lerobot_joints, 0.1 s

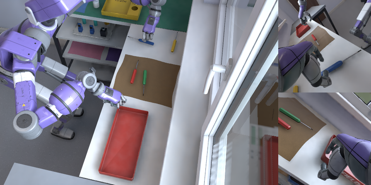R joints 109 69 -73 134 53 -76 62, 488 -205 803, 0 0 -100, 100 8 0, 18, tips 17 24 106, 17 71 108, 6 44 74, -10 40 66. L joints 109 54 -65 76 113 -89 -77, 547 257 798, 0 0 -100, 15 99 0, 17, tips 17 -24 107, 17 -70 108, 6 -43 74, -10 -40 66. Torso joints 246. Camera 758 -858 1970, -12 53 -84, 97 23 1
{"right_j1.pos": 109.0, "right_j2.pos": 68.8, "right_j3.pos": -73.2, "right_j4.pos": 133.8, "right_j5.pos": 52.8, "right_j6.pos": -75.7, "right_j7.pos": 61.9, "right_grip.pos": 19, "right_thumb_x.pos": 16.8, "right_thumb_y.pos": 23.7, "right_thumb_z.pos": 106.2, "right_index_x.pos": 16.9, "right_index_y.pos": 70.7, "right_index_z.pos": 107.7, "right_middle_x.pos": 6.3, "right_middle_y.pos": 43.6, "right_middle_z.pos": 74.2, "right_ring_x.pos": -10.0, "right_ring_y.pos": 40.1, "right_ring_z.pos": 66.3, "left_j1.pos": 109.2, "left_j2.pos": 53.6, "left_j3.pos": -65.1, "left_j4.pos": 76.5, "left_j5.pos": 113.5, "left_j6.pos": -89.4, "left_j7.pos": -76.7, "left_grip.pos": 18, "left_thumb_x.pos": 17.2, "left_thumb_y.pos": -24.4, "left_thumb_z.pos": 106.7, "left_index_x.pos": 17.1, "left_index_y.pos": -69.8, "left_index_z.pos": 107.7, "left_middle_x.pos": 6.3, "left_middle_y.pos": -43.3, "left_middle_z.pos": 74.1, "left_ring_x.pos": -9.8, "left_ring_y.pos": -40.0, "left_ring_z.pos": 65.7, "t1.pos": 246.5}

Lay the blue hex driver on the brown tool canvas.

{"right_j1.pos": 109.0, "right_j2.pos": 68.7, "right_j3.pos": -73.2, "right_j4.pos": 133.8, "right_j5.pos": 52.8, "right_j6.pos": -75.7, "right_j7.pos": 62.0, "right_grip.pos": 19, "right_thumb_x.pos": 16.7, "right_thumb_y.pos": 24.0, "right_thumb_z.pos": 105.7, "right_index_x.pos": 16.9, "right_index_y.pos": 70.9, "right_index_z.pos": 107.7, "right_middle_x.pos": 6.3, "right_middle_y.pos": 43.2, "right_middle_z.pos": 74.2, "right_ring_x.pos": -10.0, "right_ring_y.pos": 40.5, "right_ring_z.pos": 66.3, "left_j1.pos": 107.1, "left_j2.pos": 55.0, "left_j3.pos": -64.9, "left_j4.pos": 78.8, "left_j5.pos": 113.3, "left_j6.pos": -87.3, "left_j7.pos": -76.5, "left_grip.pos": 18, "left_thumb_x.pos": 17.2, "left_thumb_y.pos": -24.4, "left_thumb_z.pos": 106.7, "left_index_x.pos": 16.8, "left_index_y.pos": -70.0, "left_index_z.pos": 108.3, "left_middle_x.pos": 6.3, "left_middle_y.pos": -43.3, "left_middle_z.pos": 74.2, "left_ring_x.pos": -9.9, "left_ring_y.pos": -40.1, "left_ring_z.pos": 65.1, "t1.pos": 246.5}
